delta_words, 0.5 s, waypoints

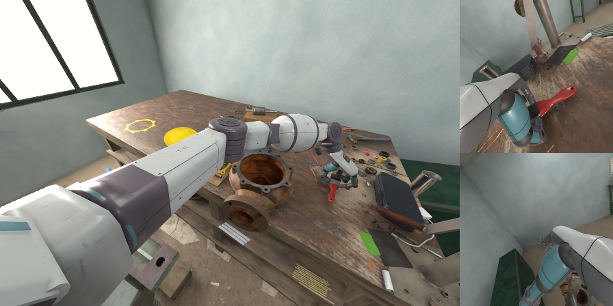R 727 30 81, 65 52 55, 64 0 -77, 119, tips 21 -14 152, 30 130 154, 6 130 155. L 480 545 468, -1 100 0, -81 -1 58, 20, tips 24 -30 133, 25 -85 135, 9 -55 79. Base. Head 32 38. Camera 570, 0 61 79, 100 0 0

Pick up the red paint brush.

R right 0t500500500i500500500m500500500 L left 13 up 150 near 1 close 15t501496499i501506498m500500501 B500500500
